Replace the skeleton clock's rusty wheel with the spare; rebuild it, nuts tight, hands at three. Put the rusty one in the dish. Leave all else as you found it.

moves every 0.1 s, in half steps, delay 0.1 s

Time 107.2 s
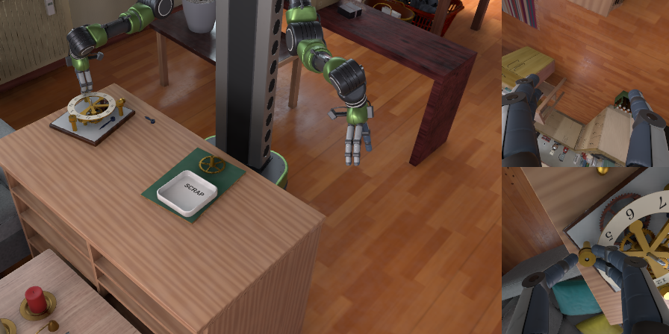C542 R363798683499600500548501412020t500481646i512517647m488519648e426738736 L591755550515588455549533581126t500575645i512426647m488426647e554718643

R498500501499420498500t500509495i500492496m500490496
R498500501498384500500t500511495i500490496m500489496
R498498501500370500500t500513495i500489496m500487496
R498498501500366500500t500513495i500489496
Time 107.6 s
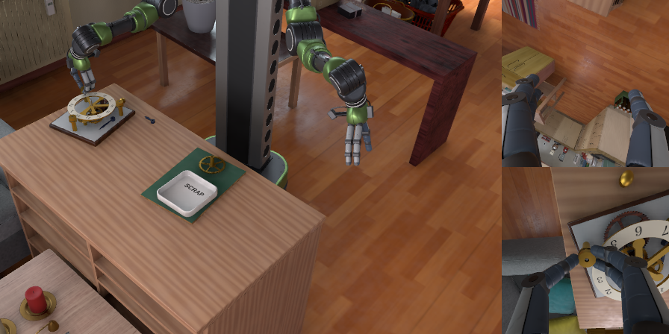C542 R363798683500600500576499435017t500483644i512516646m488518646e430739740 L591755550515588455549533581126t500575645i512426647m488426647e554718644

R500498500500366500500i500489496
R500498500498370501500m500487495
R500498500498374501500m500488496
R500498502498404501500t500506498i500495499m500494498
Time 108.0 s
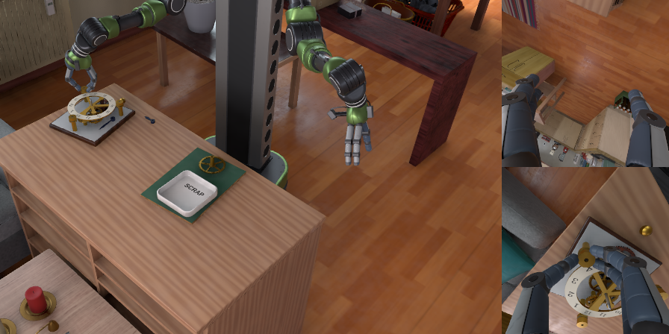C542 R363798683501600501598499522016t500483644i512515646m488517646e437741750 L590754550515588455549533581126t500575645i512426647m488426647e554718643

Rt500501500i500501500m500501500
R500498502498508500500t500498500i500502500m500502500
R501498502498564500500t500498500i500503500m500503500
R501500504498602500500t500497500i500504500m500504500
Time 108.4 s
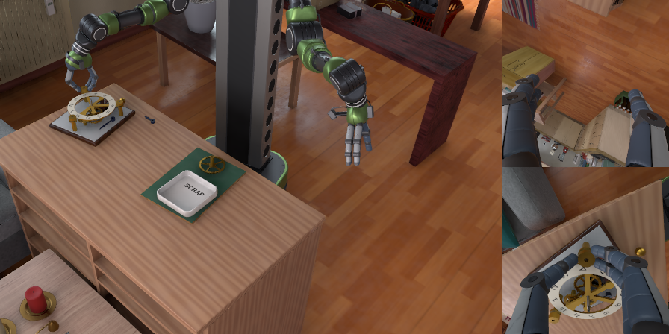C542 R363798683500600500587500549019t500481645i512516646m488519647e439741752 L591755550515588455549533581126t500575645i512426647m488426647e554718643

R499500504500624500500t500497500
R497498503500630502500
R498498501500634502500
R500498502500634502500t500503501i500496500m500495500
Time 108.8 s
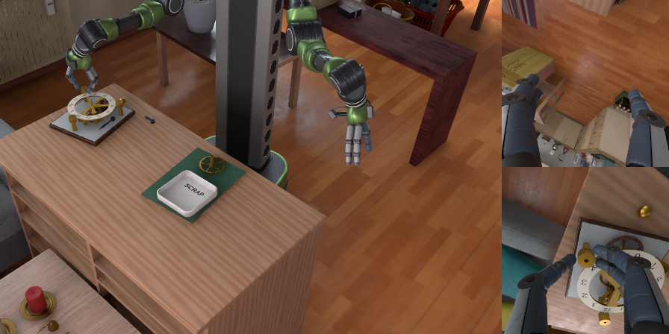C542 R363798683501600500598499482026t500478645i512520646m488522647e435740747 L591754550515588455549533581126t500575645i512426647m488426647e554718643

R500498502500634500500t500503501
R501498504502612499500t500503501m500495500
R499498504502568499500t500501500i500501500m500499500
R500498502500506498500t500505498i500496499m500495498
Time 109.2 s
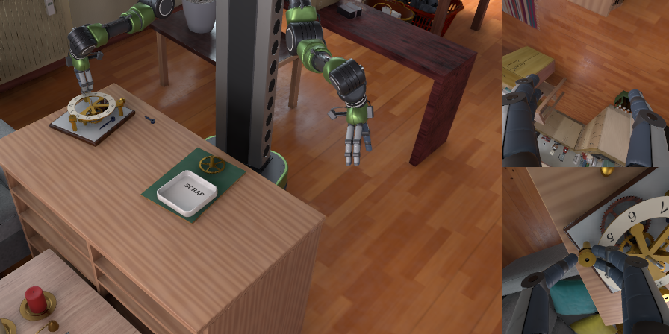C542 R363798683499600500550500414021t500480646i512518646m488519647e427738737 L591755550515588455549533581126t500575645i512426647m488426647e554718643

R498500501500442498500t500511495i500491497m500491496
R498500501500396498500t500512495i500489496m500489496
R500498502500374500500t500508497i500492497m500493498
R500498502498366500500t500509497i500491497m500491497
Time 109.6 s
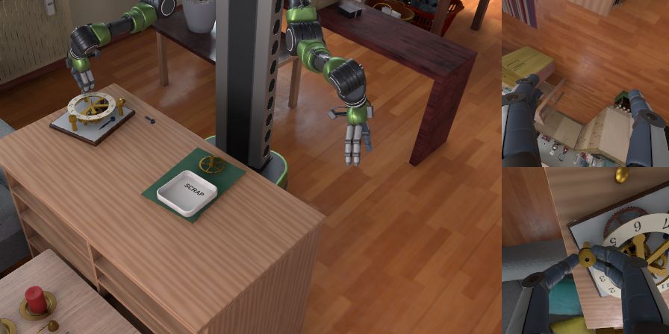C542 R363798683501600500578500437016t500483644i512517646m488517646e429739739 L591755550515588455549533581126t500575645i512426647m488426647e554718644

R500498502498366500500t500511496i500490497m500490497
R500498500498368501500t500513495i500489496m500489496
R502498500498372501500t500514494i500489496m500489496
R500498502498388501500
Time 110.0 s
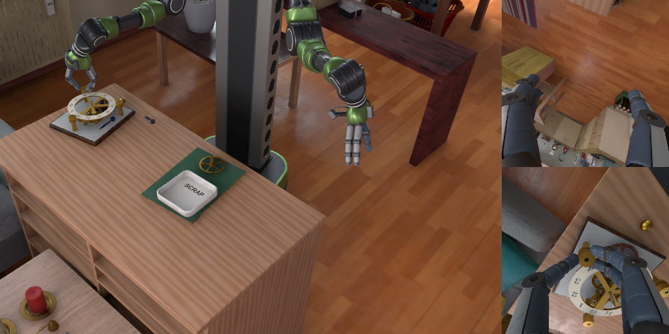C542 R363798683501600501599499514015t500483644i512515646m488516646e436741749 L590755550515588455549533581126t500575645i512426647m488426647e554718643

R500498502498428501500
hold
hold
hold
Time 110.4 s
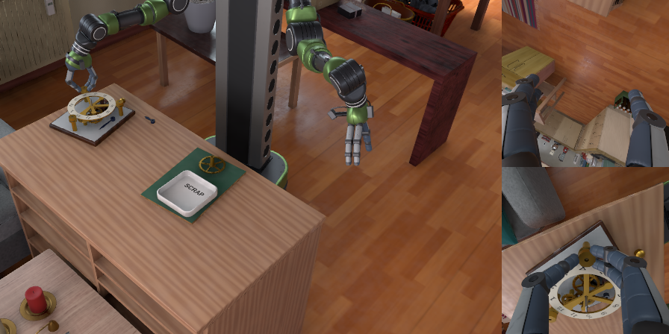C542 R363798683500600500585500553015t500483644i512515646m488516646e439741753 L591755550515588455549533581126t500575645i512426647m488426647e554718643

Rt500510496i500492497m500492497
R501498504500508500500t500505499i500496499m500496499
R501498504500544500500t500499500i500501500m500501500
R501498504500582500500t500499500i500502500m500502500
R499498504500614500500t500498500i500503500m500503500
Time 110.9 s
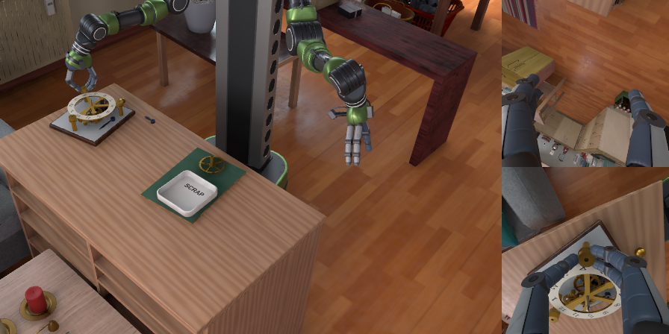C542 R363798683500600500589500546017t500482645i512516646m488516646e439741752 L591754550515588455549533581126t500575645i512426647m488426647e554718643

R499498504500626500500t500497500i500504500m500504500
R499498504500632502500t500498499
R500500502500634502500t500501501i500499501m500498501
R500500502500634502500t500502501i500497501m500496501
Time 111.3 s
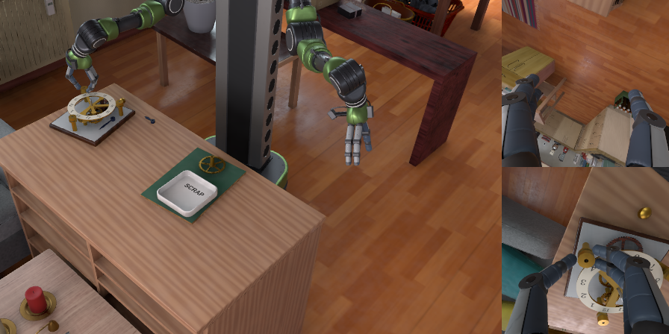C542 R363798683501600500597499474024t500478644i512519646m488520646e434740746 L591755550515588455549533581126t500575645i512426647m488426647e554718643

R500498502500632500500
R500498502502596500500t500499500i500499499m500498499
R498498501502546499500t500504498i500496498m500495498
R497500503500478498500t500510496i500492497m500490496
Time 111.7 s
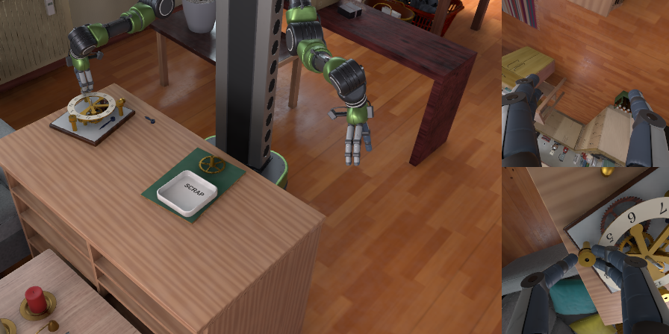C542 R363798683499600500551500414021t500480645i512517647m488519648e426738736 L591755550515588455549533581126t500575645i512426647m488426647e554718643

R497500503499420498500t500516494i500487496m500486495
R498498501499382498500i500487495
R500498502500368500500i500487495m500486495
R498498500500366500500
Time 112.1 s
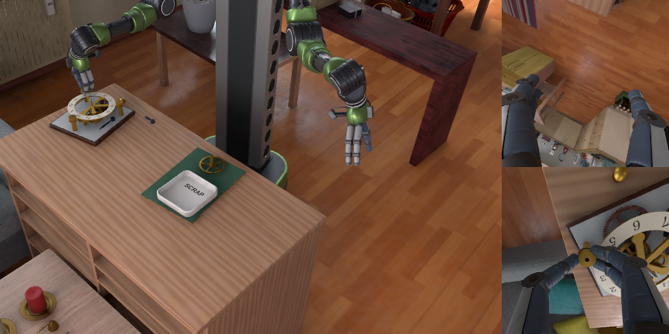C542 R363798683501600500576499435016t500483644i512516646m488517646e430739740 L591755550515588455549533581126t500575645i512426647m488426647e554718644

R500498500498366501500
R500498500498368501500
R500498500498372501500i500489496m500487495
R500498500498402501500t500506498i500495498m500494498
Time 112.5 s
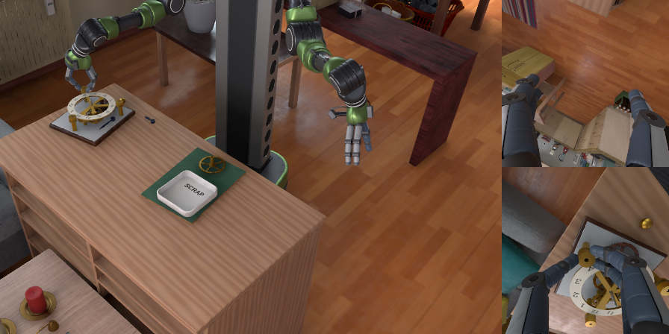C542 R363798683501600501599499511016t500483644i512515646m488517646e437741750 L590754550515588455549533581126t500575645i512426647m488426647e554718643

R500498502498446501500t500501500i500501500m500501500
R500498502498506501500t500499500i500502500m500502500
R499498504498562500500t500498500i500503500m500503500
R501500504498602500500t500497500i500504500m500504500
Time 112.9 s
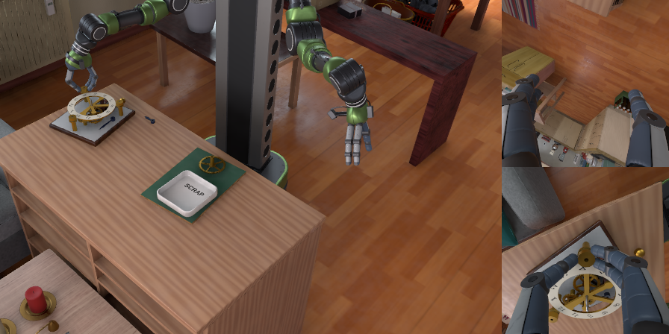C542 R363798683500600500587500549019t500481645i512517646m488518647e439741752 L591754550515588455549533581126t500575645i512426647m488426647e554718643

R499500504500624500500t500497500
R498498501500630502500
R498496501500634502500
R500498502500634502500t500503501i500496501m500495500
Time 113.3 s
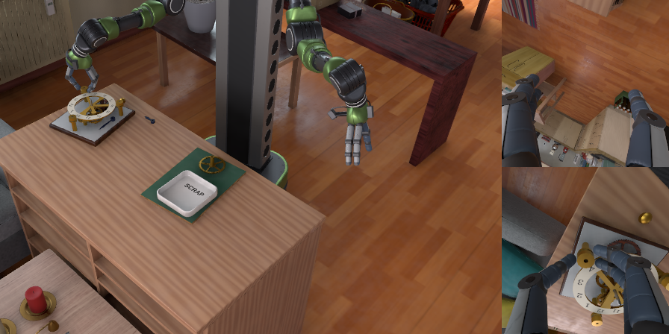C542 R363798683501600500598499482026t500478645i512520646m488522647e435740747 L591755550515588455549533581126t500575645i512426647m488426647e554718643

R500498502502634500500t500503501
R500498502502612500500t500503501i500496500m500495500
R500498502502568499500t500501500i500499500m500499500
R500498502500506498500t500505498i500495498m500495498
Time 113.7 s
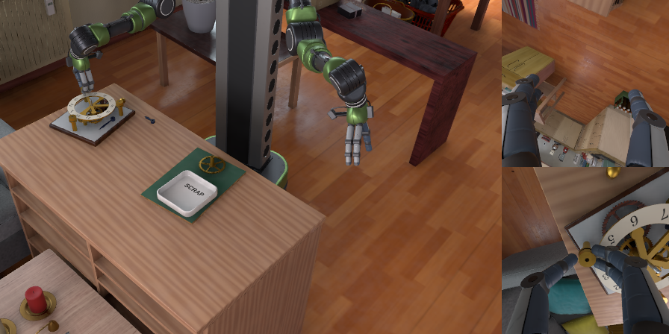C542 R363798683499600500555500417021t500480646i512518647m488519647e427738737 L591755550515588455549533581126t500575645i512426647m488426647e554718643

R498500501499442498500t500511495i500491496m500491496
R498500501499396498500t500515494i500487495m500487495
R498498501500372500500t500509497i500491497m500492498
R500498502500366500500t500509497i500490497m500492498
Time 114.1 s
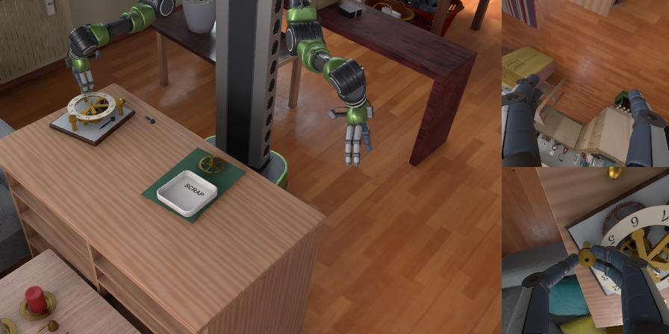C542 R363798683500600500571500429016t500483644i512516646m488517646e429739739 L591755550515588455549533581126t500575645i512426647m488426647e554718643

R500498502500366500500t500511496i500489496m500490497
R500498500498368500500t500513495i500488496m500489496
R500498500498372501500t500514495m500489496
R500498502496388501500t500514494
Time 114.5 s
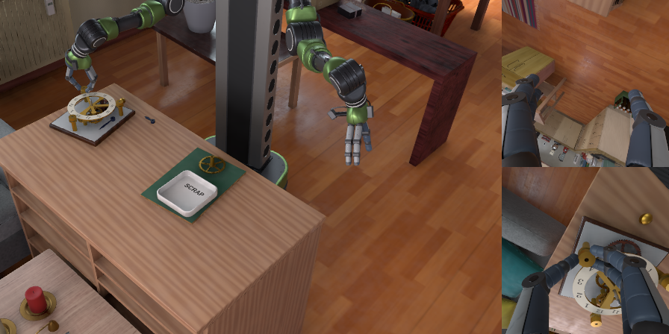C542 R363798683501600501600499494015t500483644i512515646m488516646e436741749 L591755550515588455549533581126t500575645i512426647m488426647e554718643

R500498502496428501500
hold
hold
Rt500513495
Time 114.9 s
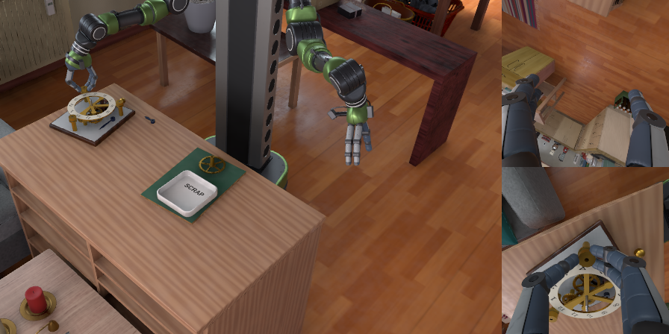C542 R363798683500600500585500552015t500483644i512515646m488516646e439741753 L591755550515588455549533581126t500575645i512426647m488426647e554718643

Rt500509497i500493497m500493497
Rt500506498i500495498m500495498
Rt500501500i500499500m500499500
R501498502500514500500t500499500i500501500m500501500
R501498504500552500500t500498500i500502500m500502500
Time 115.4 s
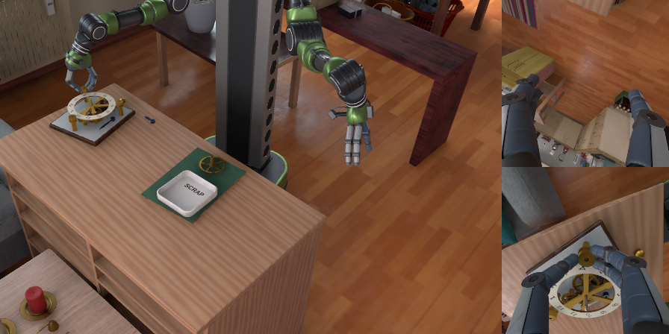C542 R363798683500600500585500552017t500482645i512516647m488517646e439741753 L591754550515588455549533581126t500575645i512426647m488426647e554718643

R501498504500590500500t500497500i500503500m500503500
R499500504500616500500t500496500i500506500m500505500
R499500504502628500500t500495500i500506500m500505500
R498498501501632502500m500504500
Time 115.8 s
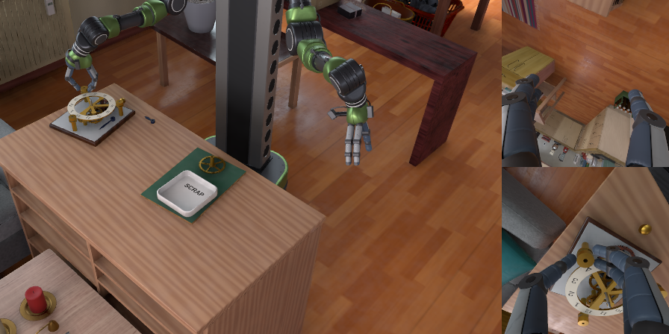C542 R363798683501600500599499510024t500478645i512519647m488520646e437741750 L591754550515588455549533581126t500575645i512426647m488426647e554718643

R498498501501634502500t500503500i500495500m500496500
R500498502500634502500t500504500i500495500m500496500
R499498504500626500500i500495500m500495500
R499498504500586500500t500504501i500497500m500496500
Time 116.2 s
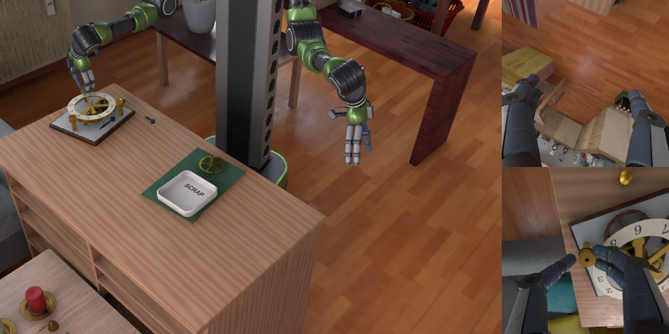C542 R363798683500600499575500434024t500478645i512519647m488520646e430739740 L591755550515588455549533581126t500575645i512426647m488426647e554718643

R500498502502534499500m500500499
R500498502500466498500t500499500i500499500m500499500
R500500502500412498500t500502499i500496499m500496499
R500500502499378498500t500508496i500492497m500491498
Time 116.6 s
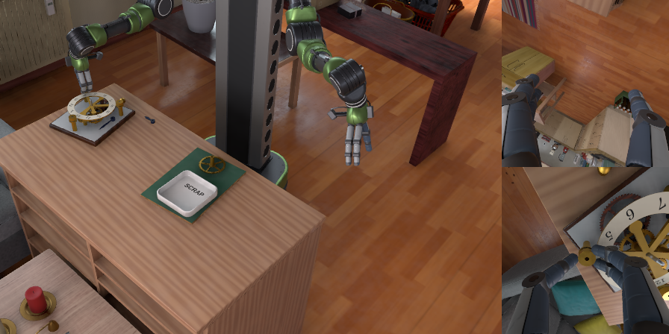C542 R363798683500600500558500419021t500480645i512518647m488519646e426738736 L591755550515588455549533581126t500575645i512426647m488426647e554718643

R500500502500368500500t500515494i500487495m500487496
R500500502500366500500t500514494i500488495m500488495
R500498502500366502500t500514494i500488495m500488495
R500498502498368501500i500488496m500488496
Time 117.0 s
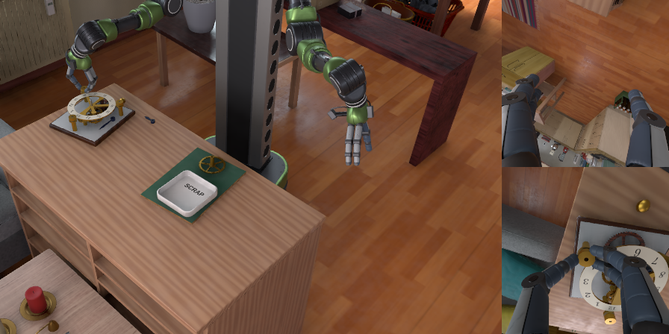C542 R363798683501600501599499485015t500483644i512515646m488516646e434740746 L591755550515588455549533581126t500575645i512426647m488426647e554718643

R500498502498376501500t500512496i500490497m500490497
R500498502498412501500t500505499i500496499m500496499
R500498502498456501500t500499500i500501500m500501500
R499498504498518501500t500498500i500502500m500502500
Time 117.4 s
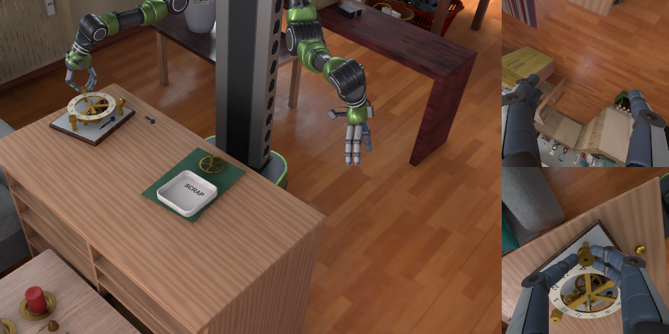C542 R363798683500600501587499549016t500482645i512515646m488516646e439741752 L591754550515588455549533581126t500575645i512426647m488426647e554718643

R499500504498572500500t500497500i500503500m500503500
R499500504498608500500t500497500i500504500m500504500
R497498503500624500500
R497498503500632502500
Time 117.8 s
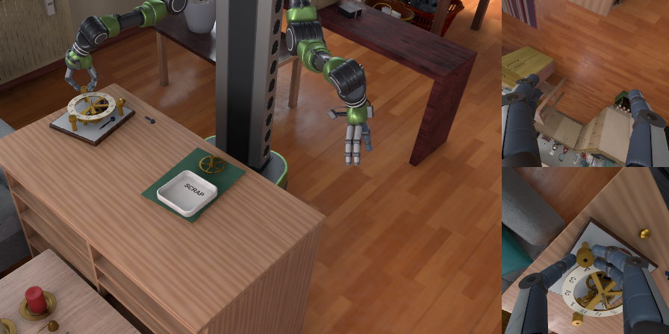C542 R363798683501600500600499508024t500478645i512518646m488520646e438741751 L591755550515588455549533581126t500575645i512426647m488426647e554718643

R498498501500634502500t500499501m500500501
R500498502501634502500t500503501i500497500m500496500
R501498502502634500500
R501498502502604500500t500505500m500496500
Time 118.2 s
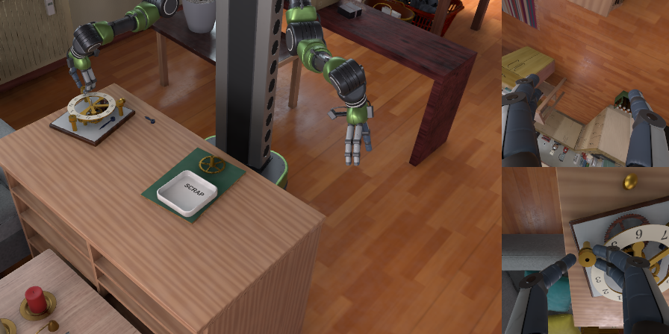C542 R363798683500600499580500440025t500478645i512519646m488520647e431739741 L591755550515588455549533581126t500575645i512426647m488426647e554718643

R499498504500558498500t500502499i500499499m500498499
R499500504500492498500t500506497i500496498m500493497
R498500501499430498500t500511495i500491497m500489496
R498500501500388498500t500514494i500488496m500487495
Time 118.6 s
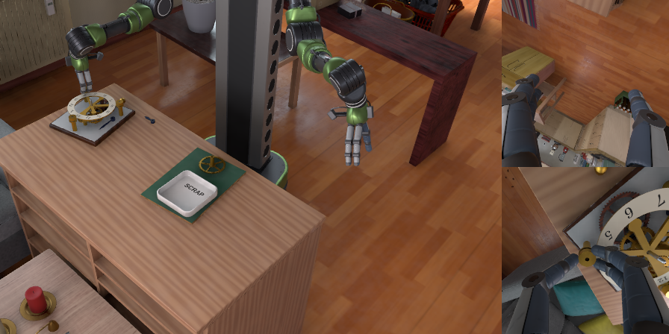C542 R363798683500600500553500415017t500483644i512517646m488518646e426738736 L591755550515588455549533581126t500575645i512426647m488426647e554718643

R500498502500370500500t500512495
R500498502500366500500t500513495m500487496
R500498500498366500500
R500498500498368500500m500488496
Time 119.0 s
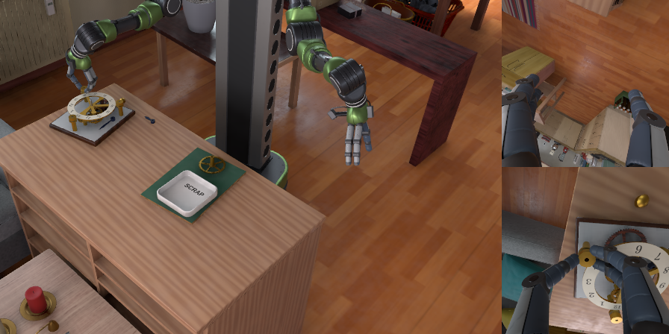C542 R363798683501600501597499478015t500484644i512515645m488517646e433740745 L591755550515588455549533581126t500575645i512426647m488426647e554718644

R501498502498372501500
R500498502497396503500
R500498502497436503500
hold
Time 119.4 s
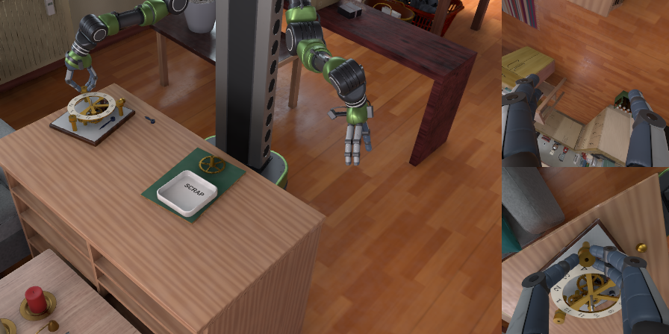C542 R363798683500600501588500547015t500483644i512515645m488516646e439741752 L591754550515588455549533581126t500575645i512426647m488426647e554718643

hold
hold
hold
Rt500507497i500494498m500494498
R499498504500510498500t500501500i500499500m500499500
